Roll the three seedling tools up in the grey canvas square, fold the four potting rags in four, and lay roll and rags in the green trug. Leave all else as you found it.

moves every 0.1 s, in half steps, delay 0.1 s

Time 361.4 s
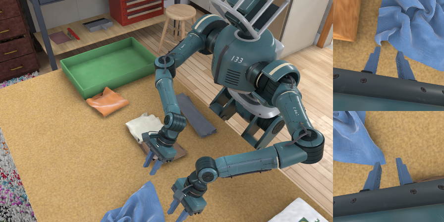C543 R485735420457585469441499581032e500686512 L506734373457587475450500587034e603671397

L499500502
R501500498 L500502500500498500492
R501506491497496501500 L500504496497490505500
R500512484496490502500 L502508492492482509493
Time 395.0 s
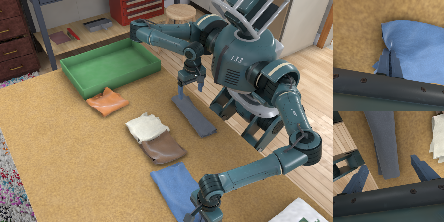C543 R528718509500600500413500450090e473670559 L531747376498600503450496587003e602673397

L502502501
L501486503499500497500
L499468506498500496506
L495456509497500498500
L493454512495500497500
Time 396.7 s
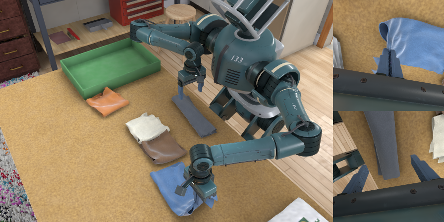C543 R528718509500600500413500450090e473670559 L527728384504600494450507586003e599665398

hold
L490484517493500496500
L482468536486500492500
L475466543482500492500
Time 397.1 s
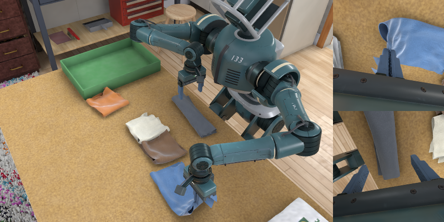C543 R528718508500600500413500450090e473670559 L526727386505600493450509586003e598664398

L475476543484500491500
L474486545484500488500
L473492547481500489500
L473494547479500488500
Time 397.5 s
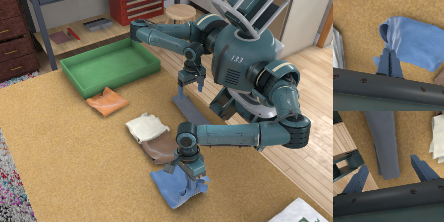C543 R528718509500600500413500450090e473670559 L520721395512597480451523584003e589659401

L473496547479500488500
L473504547481500489500
L475510543481500489500
L477516540481500489500
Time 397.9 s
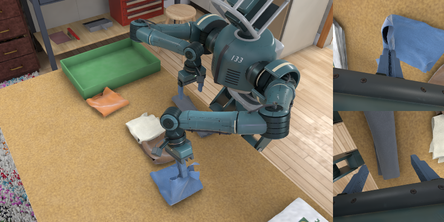C543 R528718509500600500413500450090e473670559 L514721407521591464455542579003e572656408

L477522540481500489500e435498541
L478528538481500489500
L479530536483500490500
L482534531484500491500
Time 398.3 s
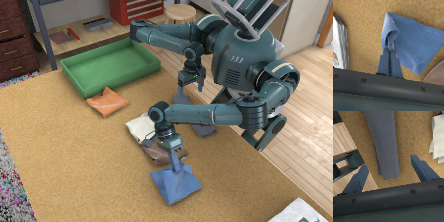C543 R528718509500600500413500450090e473670559 L509725415528584452458555572003e561656415

L484538528484500491500
L484540523490502494500
L487540518495502497500
L492540514497500498500
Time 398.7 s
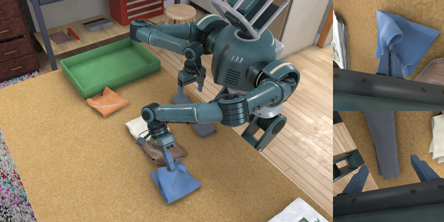C543 R528718509500600500413500450090e473670559 L505733421532576444462565566003e551661423

L494540510497500498500
L496524507
hold
L500500500
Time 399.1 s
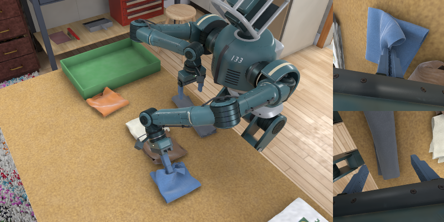C543 R528718509500600500413500450090e473670559 L504741424533574442463567565003e547666426

hold
hold
L500498500
L497492505
L493488508
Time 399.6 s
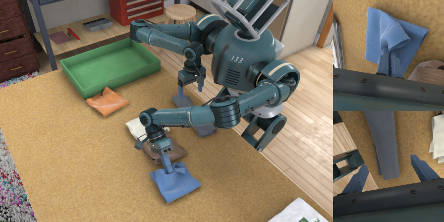C543 R528718509500600500413500450090e473670559 L504740424533575442463567565003e547666426

L494492506
hold
hold
L500500500498500499540
L500500500498500499540
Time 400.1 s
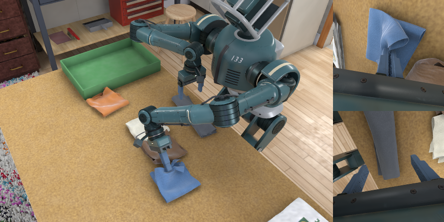C543 R528718509500600500413500450090e473670559 L503739425533575442463567565003e546666426

L500500500500500500540
L500500500500500500536
hold
hold
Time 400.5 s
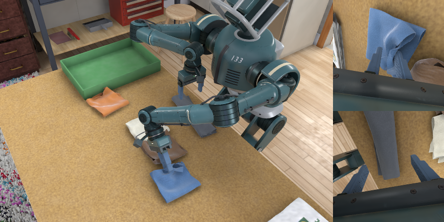C543 R528718509500600500413500450090e473670559 L503739425533574442463567564036e546666427

hold
hold
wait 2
L499498502
hold
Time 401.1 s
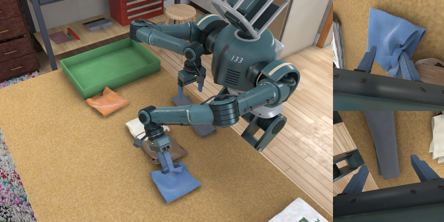C543 R528718509500600500413500450090e473670559 L503739425534574442463567564050e546666427

L499498502
L499498502
L499498502
L497496505502500501500
L495494509505500503500
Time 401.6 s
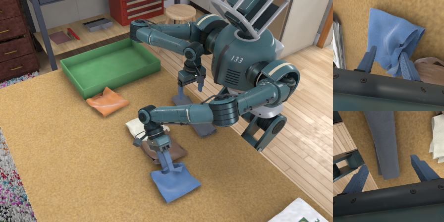C543 R528718509500600500413500450090e473670559 L503739426533574442463567565050e546665427

L493490512509500505500
L493486512509500505500
L496484511512500507500
L498482508519500511500
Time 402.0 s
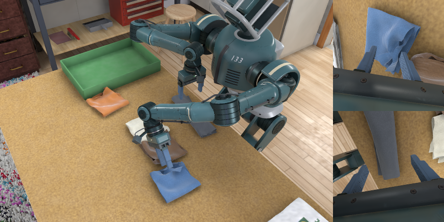C543 R528718509500600500413500450090e473670559 L501736428531579447461562568050e548663425

L500478507522500513500
L502472508524500514500
L500478507519500511500
hold
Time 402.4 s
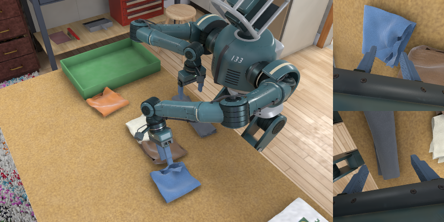C543 R528718509500600500413500450090e473670559 L501731430522589460456545577050e555660419

hold
L500500500
hold
L504500498502500501496
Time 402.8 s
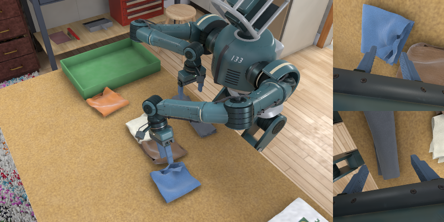C543 R528718509500600500413500450090e473670559 L501730430522590462455544578050e555660419

L515502486509500505500
L530502473516500509496
L535502467519500511496
L534502469519500511500
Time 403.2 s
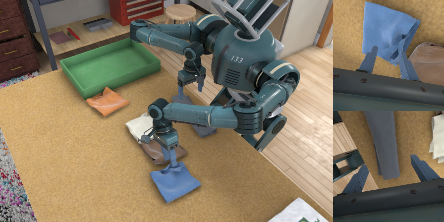C543 R528718509500600500413500450090e473670559 L506731426517594469453535581042e561660414

L531502472517500510496
L531504472518500508500
L533512468518500508496
L535522467517500510500
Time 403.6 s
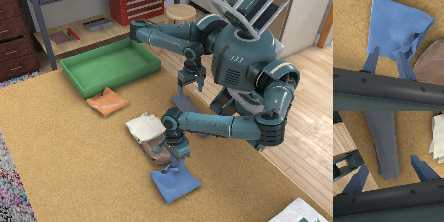C543 R528718509500600500413500450090e473670559 L513732418509598484451519585034e579663403

L530530473517498510496
L522532483514498508500
L513530494507500504496
L507528504e504508498
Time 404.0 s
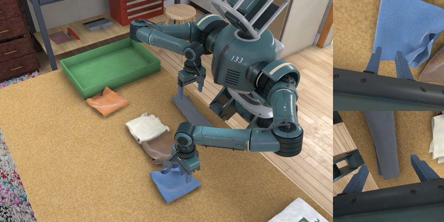C543 R528718509500600500413500450090e473670559 L518738414504600493450508586026e588667400

L499526509500500500496e492500502
L496522511e489500503
L498512508500500500496e492502502
Le498506499
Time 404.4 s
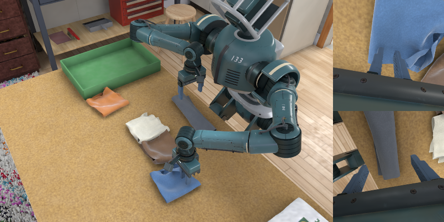C543 R528718509500600500413500450090e473670559 L518743416503600494450507586018e587668400

L500500500500500500496
L500500500
L500500500500500500496
L497500510
